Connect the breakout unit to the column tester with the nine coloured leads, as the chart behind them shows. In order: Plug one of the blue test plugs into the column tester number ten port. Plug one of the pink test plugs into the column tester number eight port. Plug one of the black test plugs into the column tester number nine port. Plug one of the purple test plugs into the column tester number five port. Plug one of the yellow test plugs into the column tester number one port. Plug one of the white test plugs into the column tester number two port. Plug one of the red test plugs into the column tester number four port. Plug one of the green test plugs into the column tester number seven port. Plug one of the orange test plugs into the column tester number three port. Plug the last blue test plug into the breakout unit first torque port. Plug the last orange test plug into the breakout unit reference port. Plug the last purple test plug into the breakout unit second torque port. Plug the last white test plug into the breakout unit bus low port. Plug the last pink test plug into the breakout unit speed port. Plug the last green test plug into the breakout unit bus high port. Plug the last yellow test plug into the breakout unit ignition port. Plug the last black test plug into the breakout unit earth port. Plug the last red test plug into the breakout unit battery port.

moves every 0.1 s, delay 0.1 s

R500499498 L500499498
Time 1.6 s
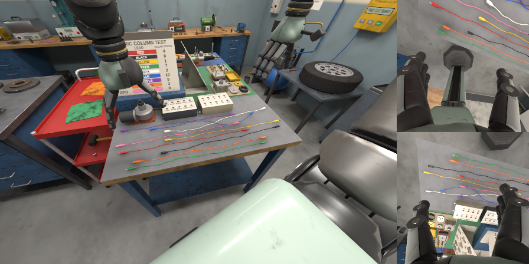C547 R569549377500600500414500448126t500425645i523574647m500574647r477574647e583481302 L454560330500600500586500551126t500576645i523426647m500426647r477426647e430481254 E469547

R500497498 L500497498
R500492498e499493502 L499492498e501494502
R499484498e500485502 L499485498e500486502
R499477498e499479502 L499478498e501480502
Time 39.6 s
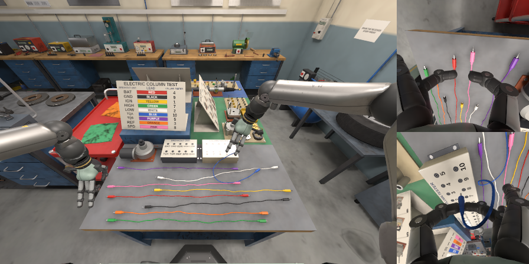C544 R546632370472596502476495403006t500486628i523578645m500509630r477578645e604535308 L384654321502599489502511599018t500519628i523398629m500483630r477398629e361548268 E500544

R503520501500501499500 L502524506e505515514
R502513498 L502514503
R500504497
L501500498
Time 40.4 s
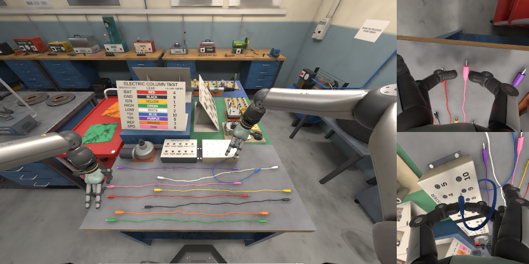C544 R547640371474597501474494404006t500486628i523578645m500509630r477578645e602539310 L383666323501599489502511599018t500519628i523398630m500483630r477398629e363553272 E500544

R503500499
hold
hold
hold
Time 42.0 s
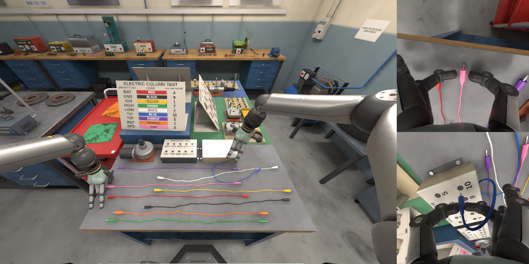C544 R550646370474597501474494404006t500486628i523578645m500509630r477578645e603542310 L383670324500599490497510599018t500519628i523398630m500483630r477398629e364555274 E500544

R503505498 L501503499
R503505498 L501502499
R502505499 L500501499
R501505499
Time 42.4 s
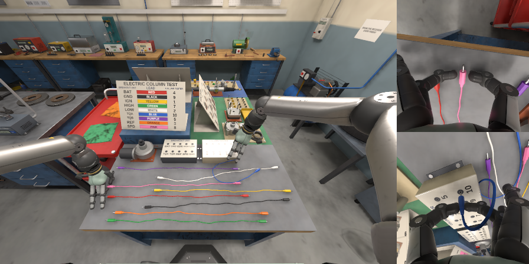C544 R551649370474597501474494404006t500486628i523578645m500509630r477578645e603543310 L383671324500599490497510599018t500518628i523398630m500483630r477398629e364556275 E500544

R501505499t500516490
R501505499 Lt500500501
R501505498
R501506498
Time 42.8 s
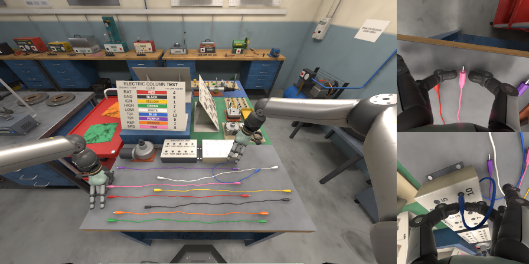C544 R551651370474597502474494404006t500486628i523578645m500509630r477578645e603545310 L383671324500599490497510599018t500518629i523398630m500483630r477398629e364556275 E500544

R501508499 Lt500501501
R501508499
R501508498
R501510498
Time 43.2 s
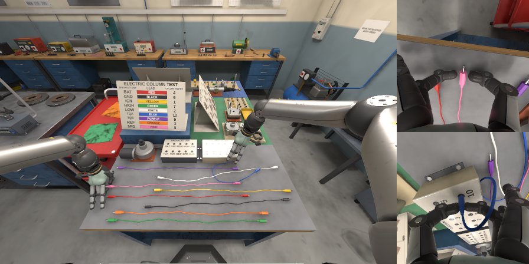C544 R551652371474597502474495404006t500486628i523578645m500509630r477578645e603546311 L383671325500599490497510599018t500518629i523398630m500483630r477398629e364556275 E500544

R502511499
R501499500500500500500 L501499500
R501496499
hold
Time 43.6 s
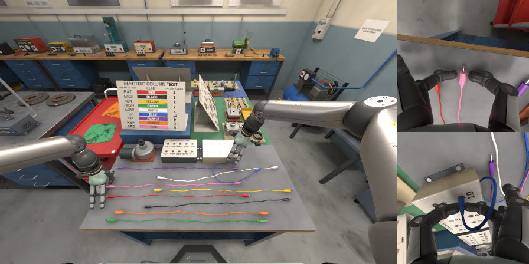C544 R551653371474597502474495404006t500486628i523578645m500509630r477578645e602546311 L383671324500599490497510599018t500518629i523398630m500483630r477398629e364556275 E500544

hold
hold
hold
R501502498
R501507498
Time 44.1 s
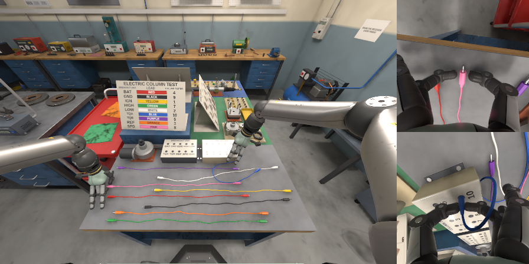C544 R551653370474597502474495404006t500486628i523578645m500509630r477578645e603546310 L383671324500599490497510599018t500518629i523398630m500483630r477398629e364556275 E500544

R501510498
R502511498499500499500
R502506498
R502501498t500517489m500473480
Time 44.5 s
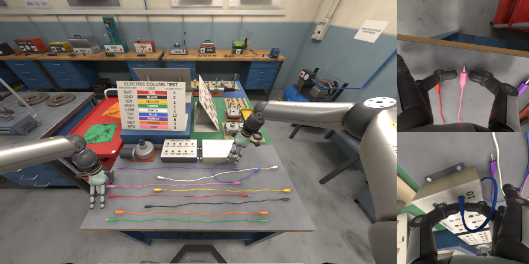C544 R551654372474597503474496404006t500486628i523578645m500510630r477578645e602547312 L383671325500599490497510599019t500519629i523398630m500483630r477398629e364556276 E500544

R502500498
hold
Lt500501500
hold
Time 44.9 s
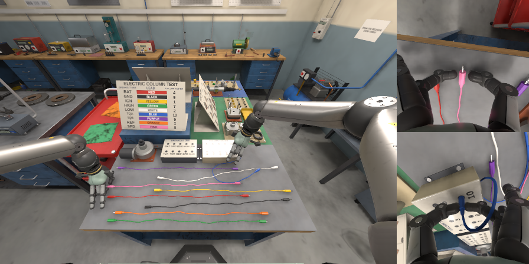C544 R551653370475597502474495404006t500486628i523578645m500510630r477578645e602546311 L383671324500599490497510599018t500518629i523398630m500483630r477398629e364556275 E500544

Rt500513492m500478485 Lt500499500m500501500
Rt500505498m500492496 L501500499t500495500m500505500
Rt500499500m500499500 L501500499500501500500
Rm500501500 Lm500505500
R501500498t500499500 Lt500497500m500505500
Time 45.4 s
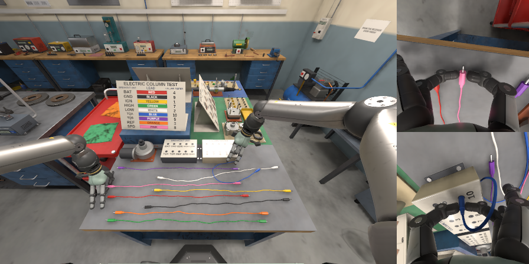C544 R551653370475597502474495404008t500485628i523578645m500511631r477578645e602546311 L383671324500599490498510599011t500515628i523398630m500487630r477398629e364556275 E500544

R501499498t500499500m500501500 Lt500497500m500502500
R500497498t500497500m500502500 Lt500499499m500505497
R494496500t500493501i500508496m500508500r500508496 Lt500492495i500503502m500515490r500503502
R488494501t500492501i500514492r500514492 L501498499t500487490i500506505m500524482r500506505
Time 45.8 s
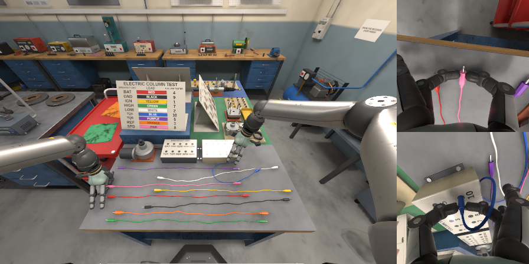C544 R550653370475597501474495404012t500483628i523578645m500513631r477578645e602546310 L383671324500599490498510599007t500513628i523398630m500489630r477398630e364556275 E500544

R488486498501498502500t500496500i500517489r500519488 L500492499500500499500t500485489i500506505m500524481r500506505
R491475494502496503500t500499500i500513491m500502500r500513491 L500483499499501498500t500484490i500506505m500525482r500506505
R493462487503494505500t500502500i500511492r500511492 L502468499497501497500i500506505r500506505
R493456481504491507500r500507495 L506456499496502496500i500507505r500507505
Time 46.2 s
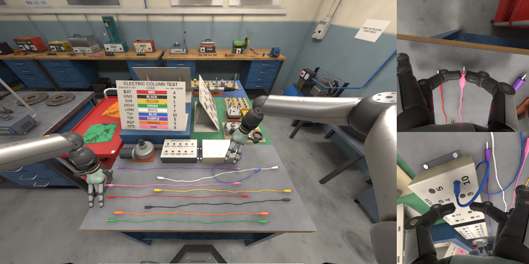C544 R546647370473596502476495403024t500478629i523594636m500519631r477595635e603544310 L383668324502599489499511599004t500512627i523404635m500490629r477404635e364555273 E500544

R491463477506489509500i500505496e523484481 L519455500494503493500i500506504m500525481r500506504
R487473475506487510500e522492482 L532461502492503491500
R485482476506486510500r500502498e520500484 L544474503491504491500i500504502r500504502
R483486477506486511500i500501499e518502485 L552485504492504491500i500504502r500504502
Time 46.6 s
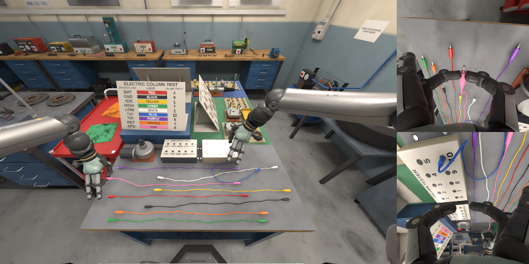C544 R540630360459591505495503400022t500479629i523602630m500519631r477601631e613537302 L392649325512597479505520598004t500512628i523412640m500490630r477412640e364550275 E500544

R483487476507485512500e517504485 L555490503492504491500i500504502r500504502e521493532
R483487475507485511500 L555490502492504491500i500505502r500505502e524492533
R483486474507485511500 L555490502492504490500e525495532
R483486474507486511500 L554491502492503490500i500505502r500505502e525501530
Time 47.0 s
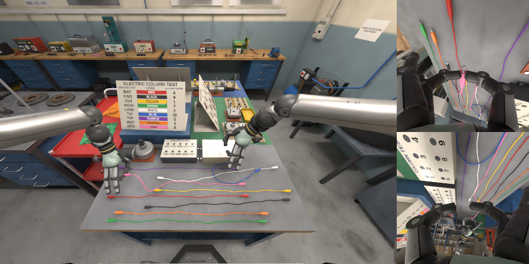C544 R533625351446584503513512402022t500479629i523602629m500519631r477601631e621538295 L413645326522592469513529595004t500512628i523417643m500490630r477417643e372546287 E500544

R483487475506486511500 L553491502492503490500e527501529
R482487476506486511500 L554491502492503490500e531498529
R482487476507485512500 L554492503492504491500e532499530
R482487475507485512500 L554491503493504491500
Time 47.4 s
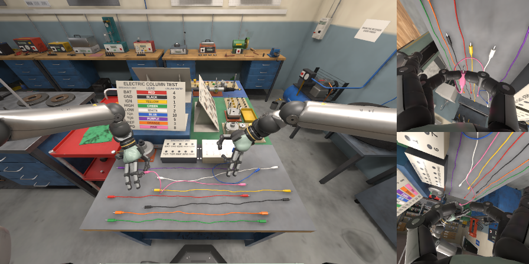C544 R523619340431573498532527409022t500479629i523602629m500519631r477601631e626541290 L440641328534583455523539589004t500512628i523421644m500490630r477421644e383546299 E500544

R483487476506486511500 L553491502493503490500
R482488476507486510500 L553491502492503490500
R482490477506487510500 L553491502492503491500
R482494482505488510500 L553491502493503491500
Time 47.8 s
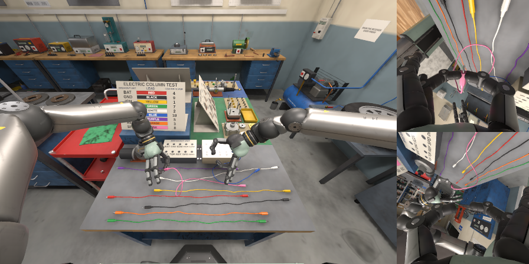C544 R515614329422562489545543421022t500479629i523602629m500519631r477601631e627543288 L463638330541572444534545583004t500512628i523421644m500490630r477421644e396549310 E500544

R483504490504491507500 L553492503493503490500
R485514499503494505500 L554492503492504490500
R488518504 L551492502493503491500
R492517506 L547492501494503492500
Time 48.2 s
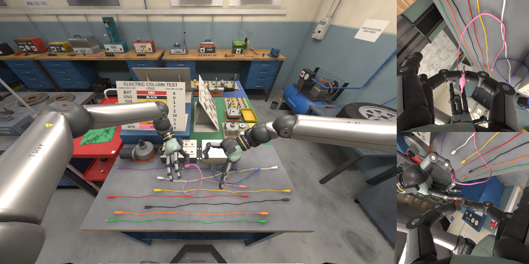C544 R508617327418554483549551429022t500479629i523602629m500519631r477601631e625547291 L487634331547559434544549575004t500512628i523421644m500490630r477421644e414554318 E500544

R493516506 L535494500495502494500
R493515506 L521496499497501496500
R492515506 L508498499
R492515506 L501499498
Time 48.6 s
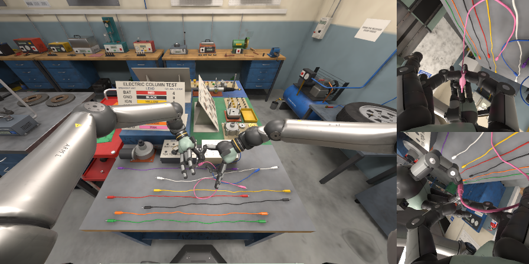C544 R505624330418554482549551429022t500479629i523602629m500519631r477601631e620551296 L500632332549551429550550571004t500512628i523421644m500490630r477421644e428556321 E500544

R493514506 L498499498500500499500
R494512504
R497506502 L500499499
hold
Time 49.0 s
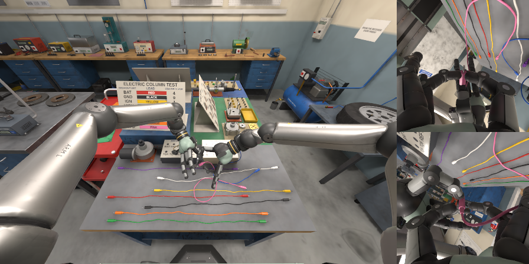C544 R503630332418554483549551429022t500479629i523602629m500519631r477601631e617554299 L500632332550550429550550571004t500512628i523421644m500490630r477421644e430556321 E500544

hold
R499499498
hold
hold
R498499499 L498500498
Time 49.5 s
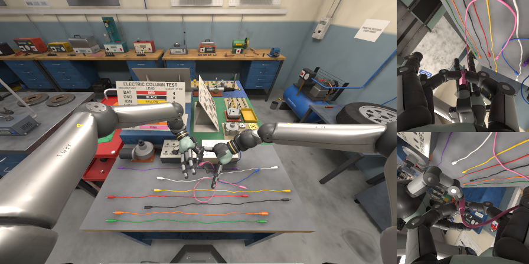C544 R503630332418554483549551429022t500479629i523602629m500519631r477601631e617554300 L500632332550550429550550571004t500512628i523421644m500490630r477421644e430556321 E500544

R497499498 L497500497
hold
hold
hold
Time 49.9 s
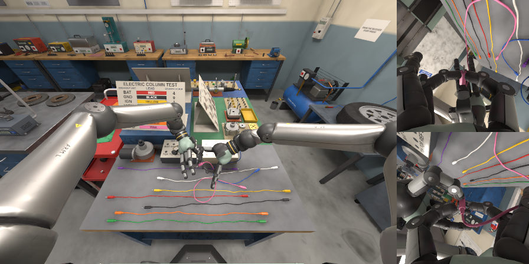C544 R502630332418554483549551429022t500479629i523602629m500519631r477601631e617554300 L500632332550550429550550571004t500512628i523421644m500490630r477421644e429556321 E500544

R500500499m500499500r500502498
R501500499t500504500m500495500
Rt500505500
Rm500495500
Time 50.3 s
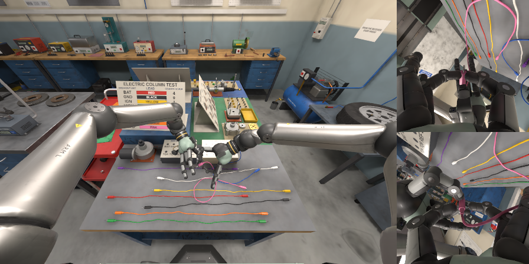C544 R503630332418554483549551429018t500481629i523602629m500517631r477600631e617554300 L500632332550550429550550571004t500512628i523421644m500490630r477421644e429556321 E500544

Rt500504500m500495500
Rt500503500m500495500
Rt500498500m500495500
Rm500494500
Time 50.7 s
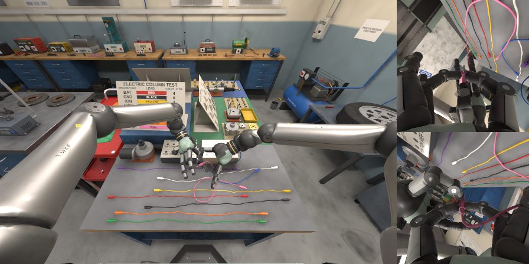C544 R503630332418554483549551429009t500485629i523602629m500511631r477600631e617554300 L500632332550550429550550571004t500512628i523421644m500490630r477421644e429557321 E500544

Rt500506496i500498502m500491494r500501499
Rt500513493i500494505m500482488r500498501
Rt500519489m500476480r500495504
Ri500494505r500494505
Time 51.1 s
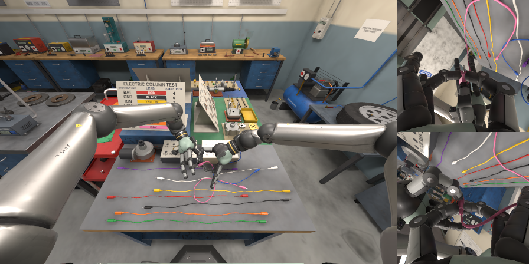C544 R503630332418554483549551429006t500485628i523601631m500508630r477599633e617554300 L500632332550550429550550571004t500512628i523421644m500490630r477421644e429556321 E500544

Rt500518489i500494505m500475480r500495503
Rt500516490i500493505m500476482r500497502
Rt500513492i500493505m500480486r500496503
Rt500510495i500493504m500485491r500493504
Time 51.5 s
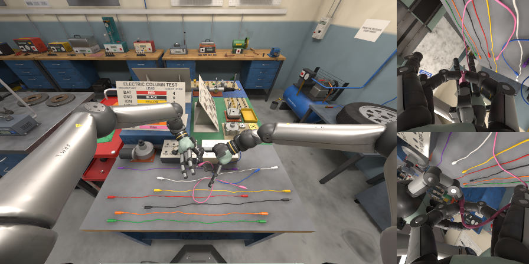C544 R503630332418554483549551429006t500486629i523592638m500509631r477590639e617554300 L500632332550550429550550571004t500512628i523421644m500490630r477421644e429556321 E500544

Ri500493504r500495503
Rr500498501 Lt500490494m500517489
Ri500494503m500485490r500498501 Lt500498499m500504499
Lt500501500m500501500
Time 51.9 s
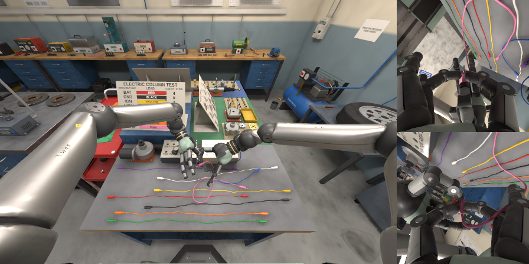C544 R503630332418554483549551429006t500486629i523584642m500509631r477585642e617554300 L500632332550550429550550571004t500512628i523421644m500490630r477421644e429556321 E500544

Rt500511494i500496502m500483489 Lm500499500
Rt500511493i500497501m500482488r500498501 Lt500501499
Rt500512493i500497501m500481487r500498501 Lm500500499
L497500499t500504500m500497500
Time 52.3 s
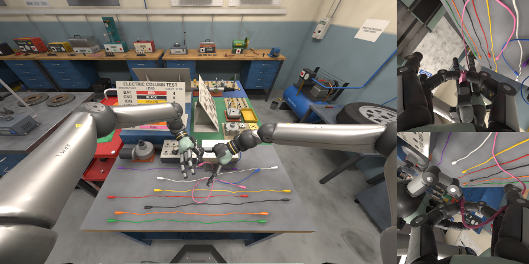C544 R503630332418554483549551429006t500486629i523579644m500509631r477583643e617554300 L500632332550550429550550571008t500514628i523421644m500488630r477421644e429556321 E500544

Rm500480487r500498501 L491502502t500506501i500489494m500494500r500489494
R500499499 L482504504501500501500t500506501i500486492m500494500r500486492
R502499502499502498500 L471507502503499503500t500502501i500486492m500497500r500486492
R505499506497505496500 L463508496505497506500i500489492r500489492
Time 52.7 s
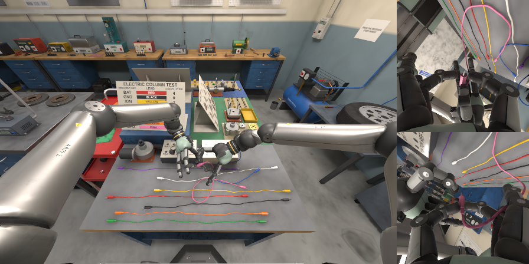C544 R503630332418555483549551429006t500486629i523578645m500509632r477581644e617554300 L494633333549552430550549571018t500519628i523411639m500483630r477411639e429555321 E500544

R507499510496509493500 L462507484508495510500i500490493r500490493
R510499514495512491500 L464506475510494513500i500492494r500492494
R512499516494514490500e498488501 L466505472511494514500i500495496r500495496
R514500518493515489500e496488503 L466505471512494514500e451492474
